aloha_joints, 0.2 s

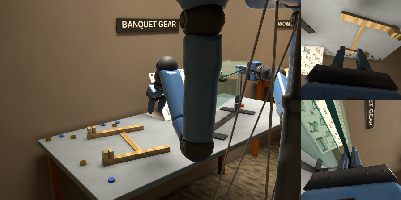R joints 36 -1 120 64 -50 39, 568 -377 321, 99 14 2, -2 0 100, 10. L joints -7 -4 142 -3 -108 7, 443 181 210, 51 -1 -86, -2 100 -3, 36. Torso joints 611. Base. Camera -532 657 532, 88 -41 -25, -43 -90 -2
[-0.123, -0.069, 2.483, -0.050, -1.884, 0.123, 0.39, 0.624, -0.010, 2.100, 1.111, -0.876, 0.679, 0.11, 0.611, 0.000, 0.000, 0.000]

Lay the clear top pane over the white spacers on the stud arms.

[-0.122, -0.071, 2.485, -0.049, -1.883, 0.122, 0.39, 0.621, -0.020, 2.084, 1.151, -0.851, 0.636, 0.00, 0.611, 0.000, 0.000, 0.000]
